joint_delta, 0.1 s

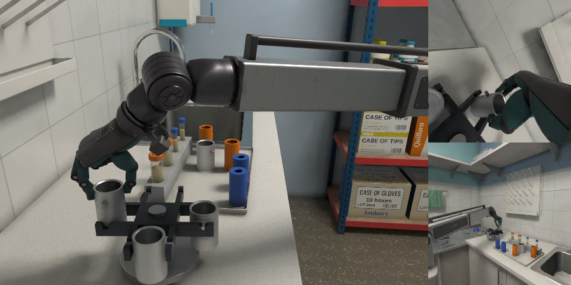R joints -21 96 298 -24 -62 10, 890 252 155, 5 -30 -95, 99 17 0, 44, tips 15 16 122, 24 75 123, 7 76 123, -8 28 64, -17 31 56. Torso joints 680. Base. Camera 691 819 465, 2 -93 -37, -100 -2 0

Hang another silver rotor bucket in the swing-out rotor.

R500481498496517509485t501523494i498487498m500487497r500500499l500500501 B500500500
